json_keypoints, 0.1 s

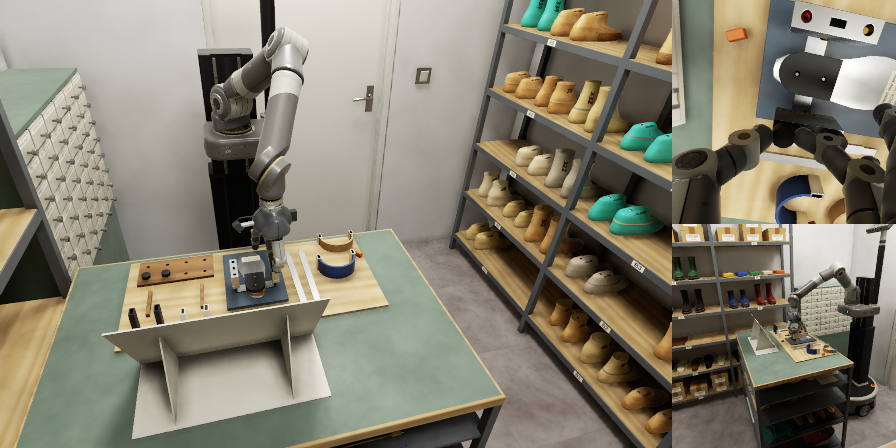R 666 46 128, 0 0 -100, -99 -13 0, 19, tips 0 -23 175, 30 94 177, 0 19 178, -30 94 176. Base. Camera 1594 -71 858, -80 25 -55, 27 96 4
{"arm": {"points": [666.2, 46.0, 248.3, 685.4, 48.7, 128.2, 646.6, 43.8, 128.3], "thumb": [0.0, -23.0, 175.4], "index": [30.3, 94.4, 176.6], "middle": [0.0, 19.4, 177.8], "ring": [-30.3, 94.4, 176.3]}, "base": [0.0, 0.0, 0.000]}

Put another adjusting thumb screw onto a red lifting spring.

{"arm": {"points": [666.2, 46.2, 247.5, 678.2, 45.1, 127.5, 653.9, 47.7, 127.5], "thumb": [0.0, -15.8, 173.1], "index": [30.3, 94.4, 176.7], "middle": [0.0, 8.9, 173.6], "ring": [-30.3, 94.0, 176.5]}, "base": [-0.2, 0.0, 0.000]}
